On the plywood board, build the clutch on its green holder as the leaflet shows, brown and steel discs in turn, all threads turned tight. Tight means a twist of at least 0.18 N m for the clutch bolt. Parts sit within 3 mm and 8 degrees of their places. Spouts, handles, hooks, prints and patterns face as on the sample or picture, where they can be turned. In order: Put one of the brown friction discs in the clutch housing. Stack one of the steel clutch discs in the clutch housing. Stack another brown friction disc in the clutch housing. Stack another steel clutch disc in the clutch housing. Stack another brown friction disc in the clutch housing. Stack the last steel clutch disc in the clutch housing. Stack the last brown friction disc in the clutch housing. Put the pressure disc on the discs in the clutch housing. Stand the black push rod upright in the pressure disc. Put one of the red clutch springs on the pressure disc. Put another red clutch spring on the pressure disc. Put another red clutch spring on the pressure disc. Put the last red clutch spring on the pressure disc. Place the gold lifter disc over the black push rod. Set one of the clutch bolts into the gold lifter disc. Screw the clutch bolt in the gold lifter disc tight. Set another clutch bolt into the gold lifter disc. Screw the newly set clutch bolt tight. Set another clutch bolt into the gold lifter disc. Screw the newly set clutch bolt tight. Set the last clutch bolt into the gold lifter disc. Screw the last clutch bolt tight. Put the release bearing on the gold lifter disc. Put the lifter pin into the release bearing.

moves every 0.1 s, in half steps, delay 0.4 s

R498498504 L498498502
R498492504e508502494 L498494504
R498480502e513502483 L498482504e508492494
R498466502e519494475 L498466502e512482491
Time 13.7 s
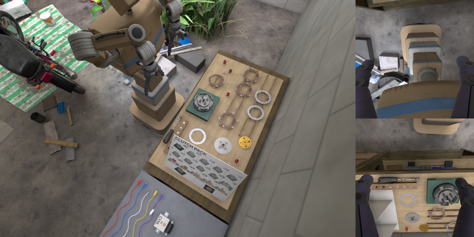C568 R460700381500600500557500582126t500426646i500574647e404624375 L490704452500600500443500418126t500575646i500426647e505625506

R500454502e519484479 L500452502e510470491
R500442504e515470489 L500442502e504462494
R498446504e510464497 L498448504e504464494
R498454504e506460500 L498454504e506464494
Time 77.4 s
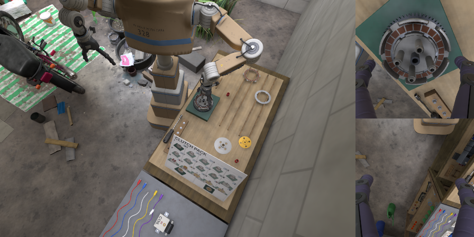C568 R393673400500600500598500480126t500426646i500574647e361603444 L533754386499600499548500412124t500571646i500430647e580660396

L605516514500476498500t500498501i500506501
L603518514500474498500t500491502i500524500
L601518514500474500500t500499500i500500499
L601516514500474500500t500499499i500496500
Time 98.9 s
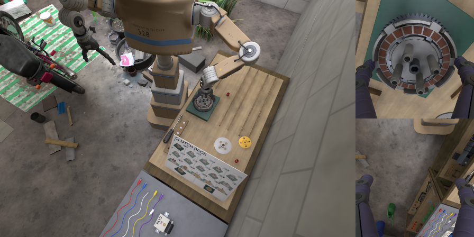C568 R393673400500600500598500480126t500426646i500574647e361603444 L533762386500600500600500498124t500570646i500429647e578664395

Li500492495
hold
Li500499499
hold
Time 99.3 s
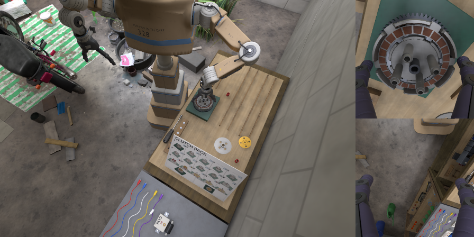C568 R393673400500600500598500480126t500426646i500574647e361603444 L533762386500600500600500498126t500578644i500422645e578664395

hold
hold
hold
hold
L498484502
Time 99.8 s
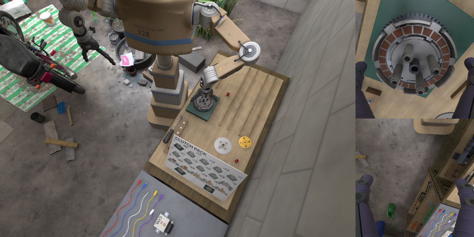C568 R393673400500600500598500480126t500426646i500574647e361603444 L533762386500600500600500498126t500584640i500417641e578664395

L498468502
L498450502
L500440504
L500444502e502466500
L500458502e502470500
L498478502
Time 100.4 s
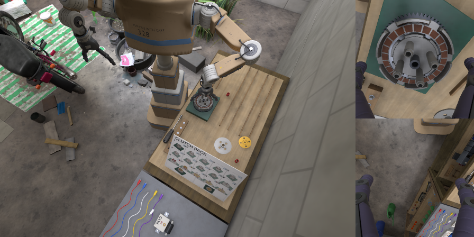C568 R393673399500600500598500480126t500426646i500574647e361603444 L533758386500600500600500498126t500584640i500417641e578662395

hold
hold
hold
L520496499500496500500
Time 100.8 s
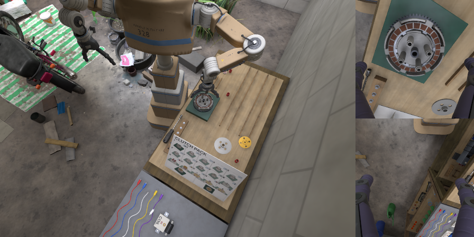C568 R393673400500600500598500480126t500426646i500574647e361603444 L533748386500600500600500498126t500584640i500417641e580656396

L544496494500490500500
L573494486500478500500
L595494481500470500500
L607494478500464500500
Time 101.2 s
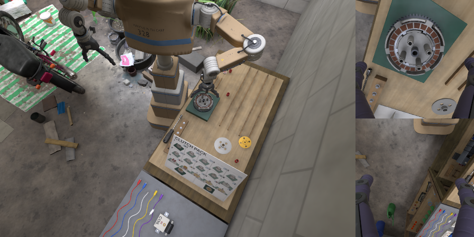C568 R393673399500600500598500480126t500426646i500574647e361603444 L533748386500600500600500498126t500584640i500417641e579655396

L609494478498460500500
L609494478498460498500
L607492478500460498500
L599492478500464498500
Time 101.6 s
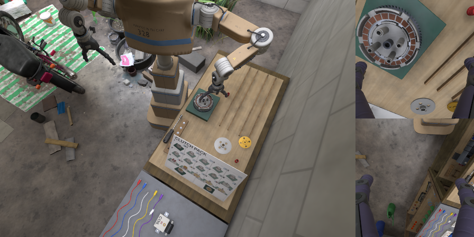C568 R393673400500600500598500480126t500426646i500574647e361603444 L546747383500600500599500511126t500584640i500417641e589656405

L591494481500470498500
L569496486500480498500
L546496491498488498500
L522494497
